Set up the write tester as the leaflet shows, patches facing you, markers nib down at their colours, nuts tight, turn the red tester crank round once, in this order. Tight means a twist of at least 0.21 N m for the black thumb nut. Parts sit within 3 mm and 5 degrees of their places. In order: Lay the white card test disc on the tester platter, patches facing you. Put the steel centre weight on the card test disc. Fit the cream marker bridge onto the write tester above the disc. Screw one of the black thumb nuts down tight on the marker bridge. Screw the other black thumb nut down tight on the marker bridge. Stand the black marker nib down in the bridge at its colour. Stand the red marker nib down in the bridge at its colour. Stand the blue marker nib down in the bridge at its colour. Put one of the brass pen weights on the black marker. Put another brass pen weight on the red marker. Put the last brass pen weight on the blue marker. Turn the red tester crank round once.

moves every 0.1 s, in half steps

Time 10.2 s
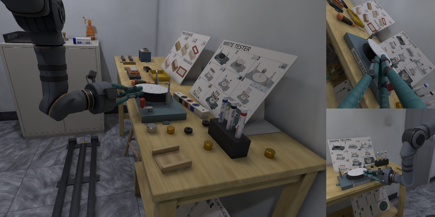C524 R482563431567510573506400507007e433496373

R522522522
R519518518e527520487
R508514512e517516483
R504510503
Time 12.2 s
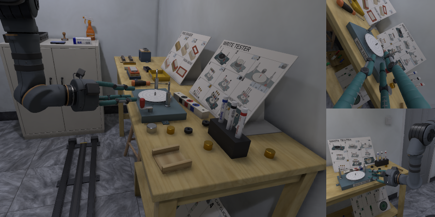C524 R474563419579522557510403523036e419490372

R464500442459554513500
R464500440462554519500
R463498438465554526500
R458500439470554531500
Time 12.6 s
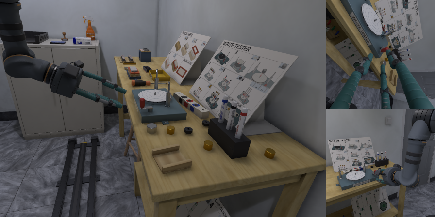C524 R465562406588545515537415539049e408475376

R456500441475556534500
R456500441481556537500
R456500443486554540500
R455500445492552541500
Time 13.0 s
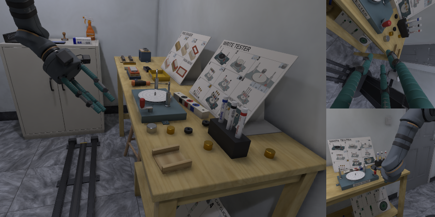C524 R456562394570567476571435527049e412465379

R451498444501554541500
R451498446507556540500
R453496446513554539500
R453496448520554536500
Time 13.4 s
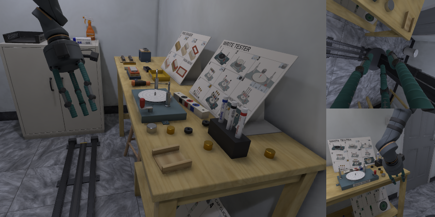C524 R445562382535585460590458490049e423452379

R453496448527554531500
R450496450531554528500
R454496453534550523500
R466496465530540514500
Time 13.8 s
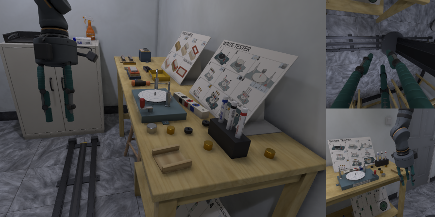C524 R435561371506597475585482450049e433435372

R478496478521528506500
R481498482517522505500
R479498482515520505500
R481498482516520503500
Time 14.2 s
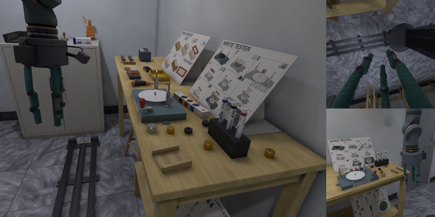C524 R431560367500599488575492434049e433429367

R486498487514516501500e499492471
R490498488512512500500e503494460
R492500486512514500500e506500444
R491498482512514500500e505500442
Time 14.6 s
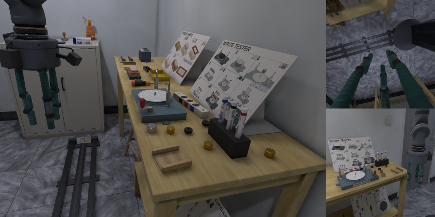C524 R429560365500600498568498427049e432428360

R488496488508510500500
hold
hold
R502502502500500502500
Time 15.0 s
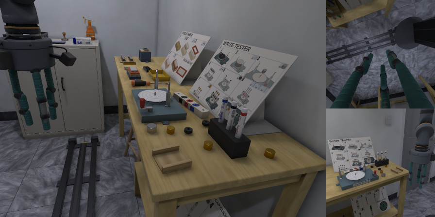C524 R428560364501600500566500425049e431427356

hold
hold
R498500500
hold
